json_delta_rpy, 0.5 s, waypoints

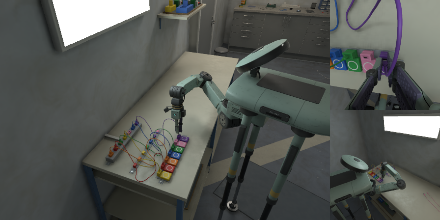R 462 210 927, -15 13 -98, 28 -95 -17, 10. Base. Camera -147 1064 1810, 52 -63 -57, -77 -64 -1

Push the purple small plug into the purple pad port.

{"arm": {"position": {"x": -3.6, "y": 0.5, "z": -8.1}, "rotation": {"roll": 1.6, "pitch": 2.0, "yaw": 0.0}, "grip": 0.05}}
